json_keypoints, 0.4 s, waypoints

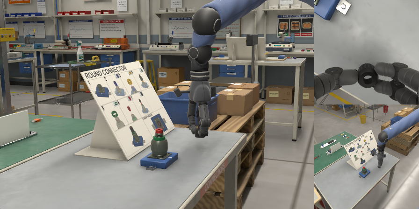R 657 -139 902, -1 1 -100, 64 -77 -1, 23, tips 0 -24 158, 15 22 160, -15 22 160. Camera 80 1022 1246, 53 -83 -19, -84 -54 -2
{"arm": {"points": [658.8, -139.8, 1022.3, 643.6, -122.4, 902.6, 670.8, -155.4, 902.0], "thumb": [0.0, -23.6, 157.5], "index": [15.2, 21.5, 160.3], "middle": [-15.2, 21.9, 160.1]}}

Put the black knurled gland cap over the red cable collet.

{"arm": {"points": [692.0, -10.5, 1092.9, 678.7, -3.3, 973.0, 703.2, -17.1, 972.8], "thumb": [0.0, -16.0, 154.6], "index": [15.2, 13.7, 157.0], "middle": [-15.2, 14.1, 156.8]}}
